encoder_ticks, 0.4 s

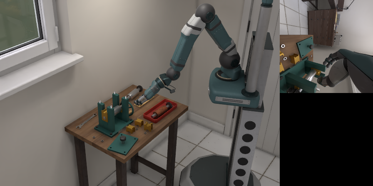R joints -32 26 133 -39 -63, 523 259 205, 75 -17 -64, 23 97 1, 42, tips 15 18 124, 24 75 126, 7 75 125. Torso joints 658. Base. Camera 168 1896 1266, 18 -84 -52, -98 -21 0
1687,2349,3563,1599,1334,42,15,18,124,24,75,126,7,75,125,658,0,0,2048

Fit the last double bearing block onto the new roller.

1668,2494,3631,1364,1295,42,15,18,124,24,75,126,7,76,125,658,0,0,2048
